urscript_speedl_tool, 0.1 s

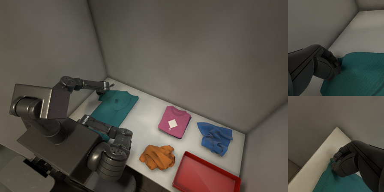R -479 1057 531, 0 100 0, -87 0 49, 0, tips 14 38 100, 18 50 104, 3 51 103, -10 50 102, -23 52 92. L -376 1056 869, 0 100 0, 75 0 -66, 0, tips 14 -39 100, 17 -50 104, 3 -52 104, -11 -52 102, -23 -54 92. Base. Camera 1069, -1 78 62, 100 1 0

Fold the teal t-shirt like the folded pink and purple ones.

speedl(in_tool([0.004, -0.012, 0.004, 0.00, 0.00, 0.00]), a=5) # right
rq_move(255) # right
set_thumb([-0.001, 0.015, 0.000]) # right
set_index([-0.003, -0.010, 0.002]) # right
set_middle([0.000, -0.018, -0.001]) # right
set_ring([0.000, 0.000, 0.000]) # right
set_little([0.000, 0.000, 0.000]) # right
speedl(in_tool([0.003, 0.013, 0.000, 0.00, 0.00, 0.00]), a=5) # left
rq_move(251) # left
set_thumb([0.000, 0.000, 0.000]) # left
set_index([0.000, 0.000, 0.000]) # left
set_middle([0.000, 0.000, 0.000]) # left
set_ring([0.000, 0.009, 0.000]) # left
set_little([0.000, 0.000, 0.000]) # left
set_base([0.000, 0.000, 0.00])
